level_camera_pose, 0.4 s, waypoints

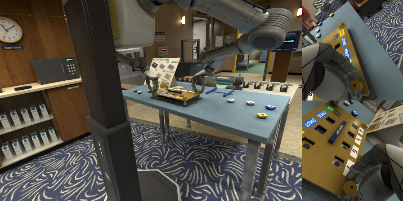R 297 284 944, 2 100 -1, -60 2 80, 32, tips 15 27 134, 25 75 135, 7 75 135, -11 43 71. L -15 283 1055, 1 100 2, -74 0 67, 15, tips 16 -34 134, 26 -67 135, 7 -64 134, -11 -45 61. Base. Camera 1196, -3 33 94, 100 9 0
R574571486502600499440502580032t500500500i500500500m500500500r500500500 L496571514501600502426500567015t500500500i500500500m500500500r500500500 B500500500

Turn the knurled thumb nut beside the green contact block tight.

R575570486500600500400500498032i500501500 L496570513500600501511499599001t502470488i497515495m500510495
